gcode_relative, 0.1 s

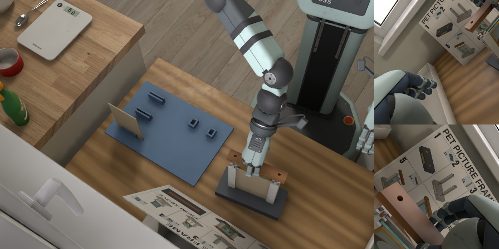R 597 -48 235, 0 -1 -100, 100 -1 0, 23, tips 13 21 104, 20 57 105, 5 57 105, -9 36 47. L 436 172 302, 0 0 -100, -100 0 0, 81, tips 13 10 103, 18 -89 104, 3 -89 105, -11 -90 102. Base. Camera 1041 47 1311, -40 -26 -88, -42 91 -8

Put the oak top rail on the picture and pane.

T1 G91 G1 X-0.1 Y-0.5 Z-3.9 A-0.1 B0.1 C0.5 S8.4
